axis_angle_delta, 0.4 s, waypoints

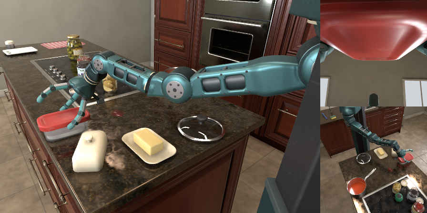R 213 724 92, -47 63 -62, -88 -29 38, 129, tips 0 -72 153, 65 38 152, -61 35 153. Camera -445 298 478, 88 10 -46, 12 -99 2

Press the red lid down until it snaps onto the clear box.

position: -1.2 -0.7 2.4; gripper: 12.7; thumb: 0.0 0.0 0.0; index: -0.3 -0.1 0.0; middle: 0.0 0.0 0.1
